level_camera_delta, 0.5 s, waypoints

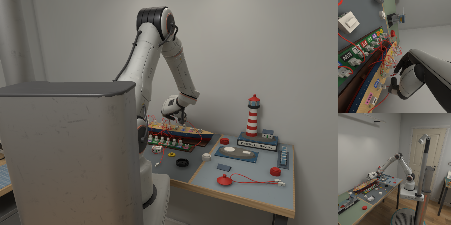R 36 421 1257, 30 69 66, -89 -4 45, 6, tips 25 47 154, 25 87 157, 9 61 105, -14 57 93, -30 55 85. Base. Camera 534, -1 29 96, 100 2 0

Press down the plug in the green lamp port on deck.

R493507507501499501501t500500500i500500500m500500500r500501500l500500500 B500501500
